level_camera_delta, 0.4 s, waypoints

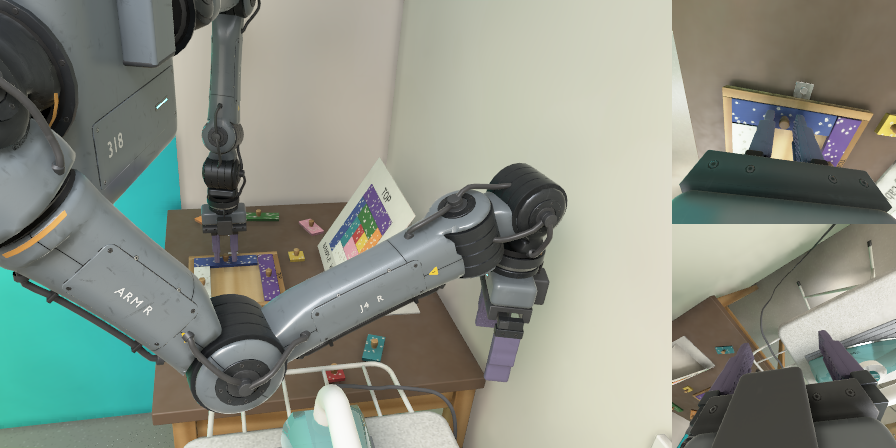R 231 507 603, 0 100 0, -10 0 -100, 94. L -210 752 1163, 0 100 0, 98 0 20, 27. Base. Camera 782, 3 49 87, 100 -6 0

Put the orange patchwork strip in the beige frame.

R500500500 L497477510500500500500 B500500500
